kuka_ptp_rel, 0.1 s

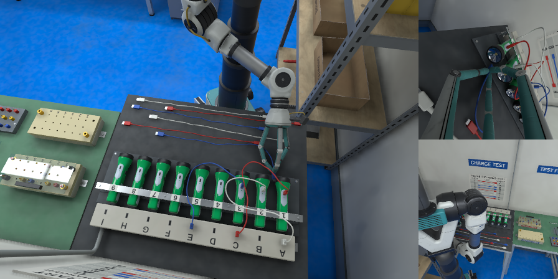R joints -9 -2 -29 85 -66 -56 143, 525 -131 819, 76 -38 -53, -15 -89 42, 1, tips 0 -4 199, 8 5 199, -5 5 199. Torso joints 518. Base. Camera 668 -429 1594, -39 16 -91, 40 92 0

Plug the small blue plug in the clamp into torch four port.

PTP_REL {A1 -0.40, A2 0.02, A3 -0.47, A4 0.96, A5 0.07, A6 -0.66, A7 -0.44}
GRIP(0.0)
SET_thumb({thumb_x 0.0, thumb_y -1.8, thumb_z 0.8})
SET_index({index_x 2.2, index_y 1.1, index_z 1.0})
SET_middle({middle_x -2.4, middle_y 1.9, middle_z 1.1})
